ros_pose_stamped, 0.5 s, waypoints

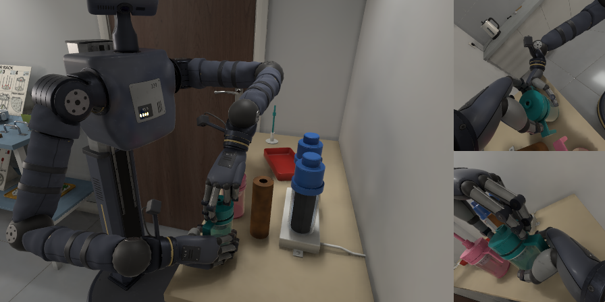R 459 -135 48, -14 93 -34, 99 15 0, 60, tips 15 9 124, 21 83 125, 4 85 125, -12 84 121, -27 81 109. L 459 -133 129, -2 3 -100, -13 99 3, 78, tips 15 0 125, 24 -93 126, 6 -93 126, -10 -40 65, -21 -39 59. Base. Camera 749 -592 524, -46 78 -42, 86 51 1
right_pose: {position: {x: 0.4589, y: -0.1346, z: 0.0479}, orientation: {x: -0.532, y: -0.622, z: -0.374, w: 0.436}}
right_gripper: {position: 0.0603}
right_thumb: {thumb_x: 0.0148, thumb_y: 0.0089, thumb_z: 0.1245}
right_index: {index_x: 0.0207, index_y: 0.0835, index_z: 0.1254}
right_middle: {middle_x: 0.0040, middle_y: 0.0850, middle_z: 0.1255}
right_ring: {ring_x: -0.0122, ring_y: 0.0841, ring_z: 0.1215}
right_little: {little_x: -0.0274, little_y: 0.0810, little_z: 0.1093}
left_pose: {position: {x: 0.4593, y: -0.1330, z: 0.1288}, orientation: {x: 0.063, y: -0.998, z: -0.016, w: 0.008}}
left_gripper: {position: 0.0782}
left_thumb: {thumb_x: 0.0151, thumb_y: 0.0000, thumb_z: 0.1247}
left_index: {index_x: 0.0237, index_y: -0.0931, index_z: 0.1256}
left_middle: {middle_x: 0.0062, middle_y: -0.0934, middle_z: 0.1255}
left_ring: {ring_x: -0.0098, ring_y: -0.0399, ring_z: 0.0653}
left_little: {little_x: -0.0209, little_y: -0.0385, little_z: 0.0590}
base: {forward: 0.0000, left: 0.0000, turn_left: 0.000}

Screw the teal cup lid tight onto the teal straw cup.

right_pose: {position: {x: 0.4589, y: -0.1348, z: 0.0478}, orientation: {x: -0.533, y: -0.621, z: -0.373, w: 0.437}}
right_gripper: {position: 0.0456}
right_thumb: {thumb_x: 0.0166, thumb_y: 0.0417, thumb_z: 0.1185}
right_index: {index_x: 0.0201, index_y: 0.0647, index_z: 0.1231}
right_middle: {middle_x: 0.0041, middle_y: 0.0756, middle_z: 0.1241}
right_ring: {ring_x: -0.0123, ring_y: 0.0797, ring_z: 0.1216}
right_little: {little_x: -0.0272, little_y: 0.0815, little_z: 0.1091}
left_pose: {position: {x: 0.4590, y: -0.1331, z: 0.1287}, orientation: {x: 0.449, y: -0.894, z: -0.011, w: 0.013}}
left_gripper: {position: 0.0781}
left_thumb: {thumb_x: 0.0153, thumb_y: -0.0007, thumb_z: 0.1247}
left_index: {index_x: 0.0237, index_y: -0.0939, index_z: 0.1256}
left_middle: {middle_x: 0.0061, middle_y: -0.0935, middle_z: 0.1256}
left_ring: {ring_x: -0.0099, ring_y: -0.0400, ring_z: 0.0651}
left_little: {little_x: -0.0205, little_y: -0.0385, little_z: 0.0590}
base: {forward: 0.0001, left: 0.0000, turn_left: 0.000}
